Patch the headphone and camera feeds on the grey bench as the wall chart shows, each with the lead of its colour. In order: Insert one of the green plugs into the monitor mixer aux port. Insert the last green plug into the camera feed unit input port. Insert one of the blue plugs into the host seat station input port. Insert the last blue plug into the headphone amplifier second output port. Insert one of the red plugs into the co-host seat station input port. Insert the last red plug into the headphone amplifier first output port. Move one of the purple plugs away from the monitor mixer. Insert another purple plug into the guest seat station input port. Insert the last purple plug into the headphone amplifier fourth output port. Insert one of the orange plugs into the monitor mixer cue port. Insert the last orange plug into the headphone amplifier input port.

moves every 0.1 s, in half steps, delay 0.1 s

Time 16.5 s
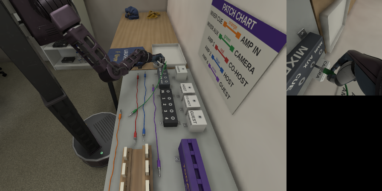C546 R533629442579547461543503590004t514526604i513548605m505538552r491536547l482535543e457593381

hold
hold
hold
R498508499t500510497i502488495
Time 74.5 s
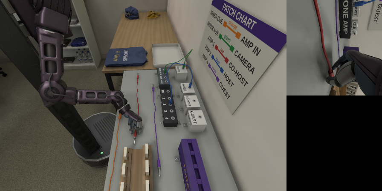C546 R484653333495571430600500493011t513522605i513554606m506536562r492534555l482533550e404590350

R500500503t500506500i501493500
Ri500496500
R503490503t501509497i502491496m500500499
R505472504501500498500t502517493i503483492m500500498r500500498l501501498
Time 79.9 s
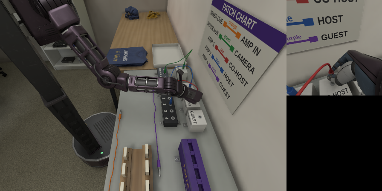C546 R564624367542571557581499442003t513527604i513548605m506537553r491536547l482535543e460588366

R497524503
R499518502500500500500
hold
hold
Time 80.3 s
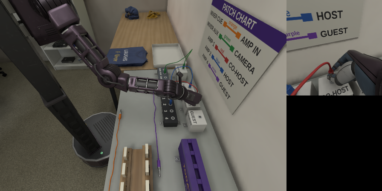C546 R564627367542570557581499441002t514528604i513548605m506537553r491536547l482535543e461587366

hold
hold
R497498503t500522491i504478489
R496486505497500503500t500510497i502489496
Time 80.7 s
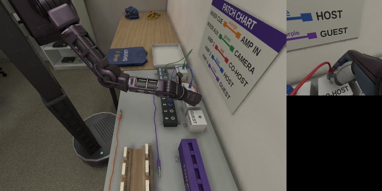C546 R564627367543570557581499441002t514528604i513548605m506537553r491536547l482535543e461587366

R496476505496498505500t501500500i500501500
R497470503497500503500t501498500i499502500
R496474502497500500500t502497500i499503500
hold
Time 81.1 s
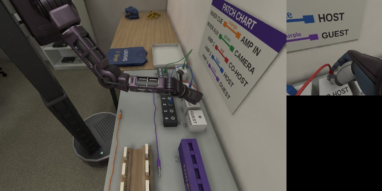C546 R564624367540572556581500442005t513526605i513550606m506537553r491536547l482535543e460588366

Rt500499500i500503500m500500503r500498502l500498502
Rt499500500m500499504r500498503l500499502
Ri500502500m500499507r500499505l501498505
Rr500499504l501499503
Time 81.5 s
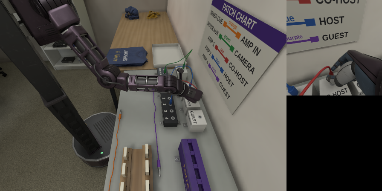C546 R563623367540573556581499442008t514524604i513553606m506537555r492534549l481534544e460588366

Rt499505500i500494500m499500505r500500505l501499505
R499498502499500502500i500494500
Rt500505500i501494500l500500502
R499498502499500502500t500505500i501494500r500500501
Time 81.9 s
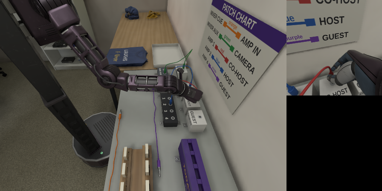C546 R563623367540573556581500442003t513528604i513550606m505536562r492534554l482533550e460588366

R499498502499500502500t500504500i501494499
R499498502497500500500t500502499i500496498
R499500502497500500500t501508497i502491496m500500499r500500499l500500499
R499508504t502515494i503486494m501500497r500500497l500500498
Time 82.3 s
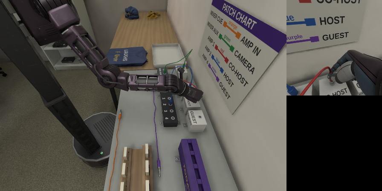C546 R564623367539574555581500442000t513530605i514546606m505536562r492534555l482533550e460588366

R499516504t502517493i503484493l501500498
R499524504t501515494m500500497l501501498
R499530504499500502500i501483493m500500497r500500498l501501498
R499536507r500500498
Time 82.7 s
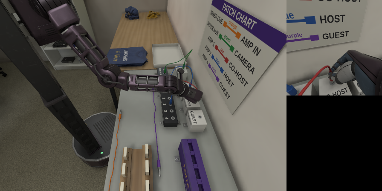C546 R564624367540574555581499442000t514532604i514546605m506536559r492534553l482533548e461587367

R501538508m500500497r500500498l500500498
R501528508
Rm500500498r500500498l500500498
hold
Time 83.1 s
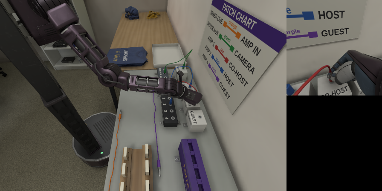C546 R564627367541573554581498441000t514530604i514545605m505537555r492534550l482534546e462587367

Rt500516494m500501498r500501498l500500498
hold
R498520509t500513496i502488495l500501499
R498512509t499511497i501490496r500501499
R497502507t499509498i501492497
R495494506t499508498i501493497
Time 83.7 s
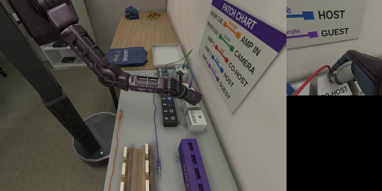C546 R564627367540574554581499442000t514530604i514545605m505538553r492535548l482534543e462587367

R496492505t499507498i501493498
Rt500506498i501493498m500500501r500500501l500500501
R497494503
Rm500500502
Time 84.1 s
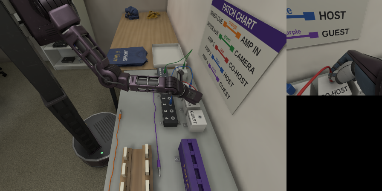C546 R564626367539574554581500442000t512531604i513546606m505538553r492536548l482535543e461588367

R497496503t501505499r500500501l501500501
R494494501t501504499i501493498
R483484489t501499500i500499499m500499502r500500502l500500501
R469470475500496500500t501488500i500511500m500500505r499500503l500500503
R450450476497484500500t500480501i499520500m500499506r500498505l500499505
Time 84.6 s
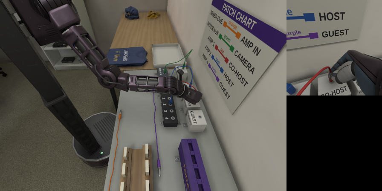C546 R563625367539574554581499442000t512532604i514546606m505537556r492535550l482535545e459588366

R438436488497472500500t500482500i499520500m500500505r500499504
R430436513496464499500r500499503l500499502
R426444538494460501500
R427458556494458501500l500499501
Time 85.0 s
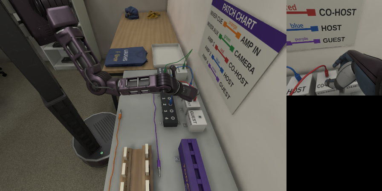C546 R551614364530576558589498455026t513513604i513566606m505537562r492534554l482533549e450588356

R427472569494458501500
R429488576496458499500
R430502577496458499500
R433514580496456502500
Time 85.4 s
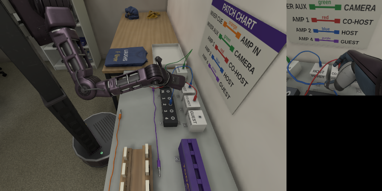C546 R536608376514578561598497481028t513511604i513567605m505537562r491534555l482532550e441588350

R436524580496458502500
R439536579494458501500
R442544576494458501500
R445550571494458501500
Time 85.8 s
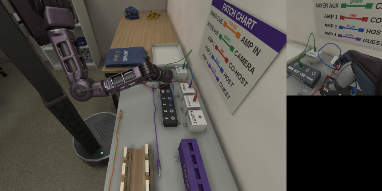C546 R523612392496580559599497510028t513511604i513567605m505537562r491534555l482532550e437589349

R447556570494458501500
R452564566494460501500
R457570563494460501500
R460574560496460499500
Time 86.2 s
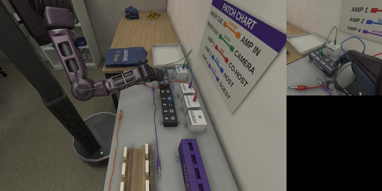C546 R512624405480583552592498538028t513511604i513567605m505537562r491534555l482532550e436590351

R463574552496462499500
R471562543496468499500
R479546532497476500500
R488526518497486500500
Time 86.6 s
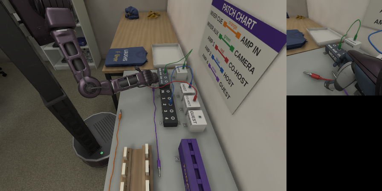C546 R504638416468584543579499561028t513511604i513567605m505537562r491534555l482532550e440592356

R495510506
hold
hold
hold
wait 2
